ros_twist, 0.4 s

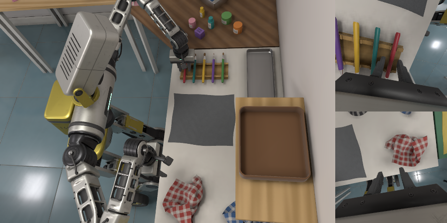R 316 -201 162, 26 0 -97, 0 -100 0, 45. L 337 330 33, 0 0 -100, -100 0 0, 33. Base. Camera 549 -502 1222, -20 44 -88, 98 10 -17

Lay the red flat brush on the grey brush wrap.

right_twist: {linear: {x: 0.000, y: 0.000, z: 0.000}, angular: {x: 0.00, y: 0.00, z: 0.00}}
right_gripper: {position: 0.045}
left_twist: {linear: {x: 0.000, y: -0.001, z: -0.011}, angular: {x: 0.00, y: 0.00, z: 0.00}}
left_gripper: {position: 0.033}
cmd_vel: {linear: {x: 0.000, y: 0.000}, angular: {z: 0.000}}
